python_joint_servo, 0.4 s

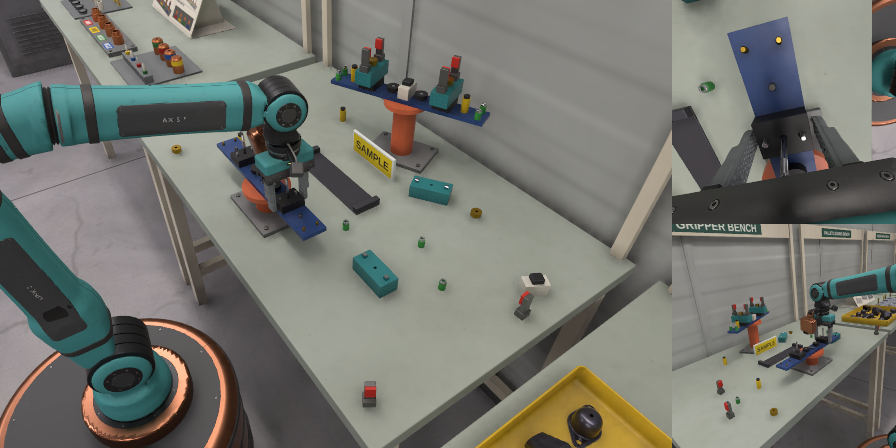R joints 1 -16 116 0 80 -100, 492 -7 98, 0 0 -100, -99 -15 0, 65. Base. Camera 221 -806 787, 32 67 -67, 90 -44 0
arm.servo_j([0.016, -0.274, 2.022, 0.000, 1.396, -1.737])
arm.gripper.move(0.065)
base.move(0.000, 0.000, 0.000)

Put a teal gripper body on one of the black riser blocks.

arm.servo_j([0.036, -0.270, 1.964, 0.000, 1.451, -1.756])
